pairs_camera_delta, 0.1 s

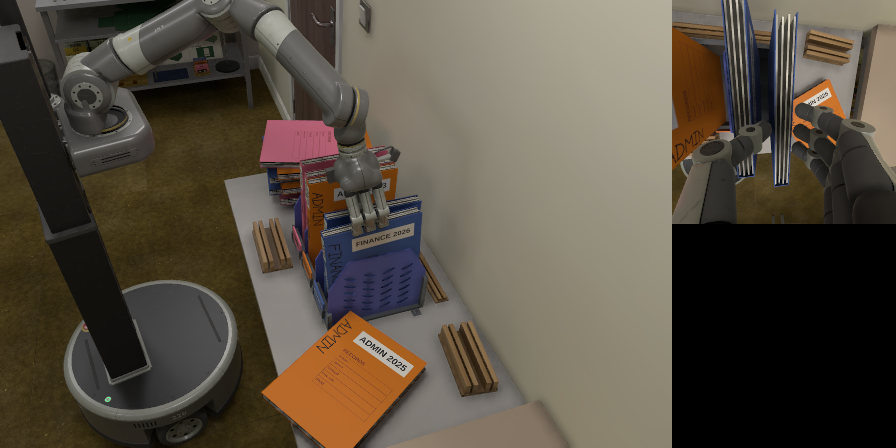R 66 -12 1274, 17 80 58, 27 53 -80, 29, tips 0 -29 177, 30 23 178, 0 23 178, -30 23 178. Base. Camera 1181, 1 -74 -67

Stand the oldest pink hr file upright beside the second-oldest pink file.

position x=+0 y=+0 z=+1 grip=+2 thumb thumb_x=+0 thumb_y=-1 thumb_z=+0 index index_x=+0 index_y=+2 index_z=+0 middle middle_x=+0 middle_y=+1 middle_z=+0 ring ring_x=+0 ring_y=+3 ring_z=+0 | base forward=+0 left=+0 turn_left=+0.0
